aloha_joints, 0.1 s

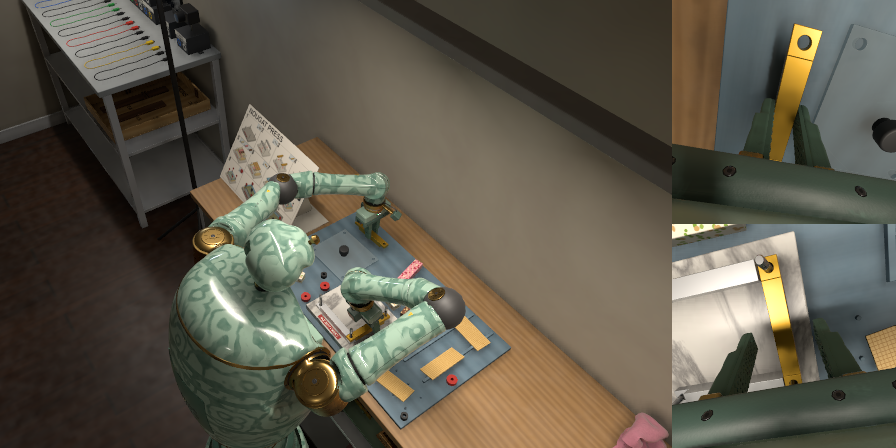R joints 122 13 -118 126 101 -75 133, 381 -40 941, 26 0 -97, 2 -100 0, 56. L joints 94 29 -94 58 120 -100 -27, 626 248 909, 0 0 -100, -100 -5 0, 19. Torso joints 300. Base. Camera -317 -775 2354, 43 55 -71, 80 -59 2
[1.646, 0.498, -1.636, 1.019, 2.098, -1.737, -0.465, 0.18, 2.129, 0.233, -2.067, 2.203, 1.771, -1.310, 2.326, 0.51, 0.300, 0.000, 0.000, 0.000]

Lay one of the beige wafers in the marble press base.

[1.748, 0.592, -1.701, 1.320, 2.160, -1.761, -0.006, 0.10, 2.213, 0.331, -2.002, 2.245, 1.932, -1.356, 2.063, 0.63, 0.299, 0.000, 0.000, 0.000]
